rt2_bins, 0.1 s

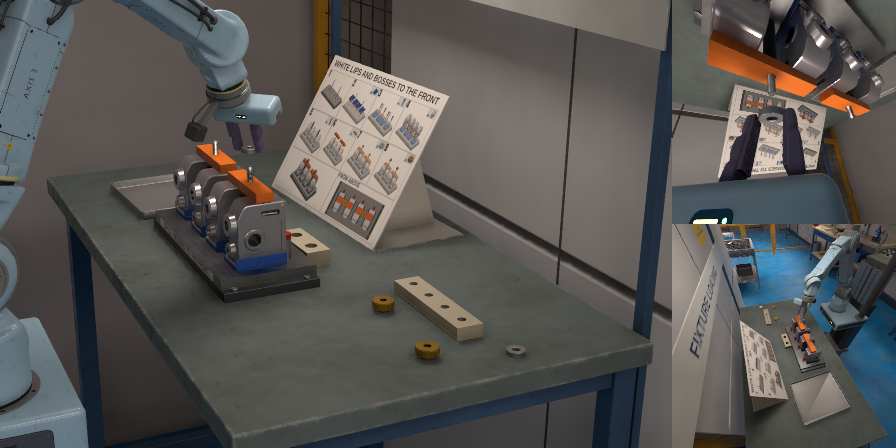R 532 252 224, 28 27 -92, -70 71 -1, 26. Base. Camera -62 -1403 707, 40 86 -33, 91 -42 0

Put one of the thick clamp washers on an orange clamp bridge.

0 128 129 124 128 128 128 255 128 128 128
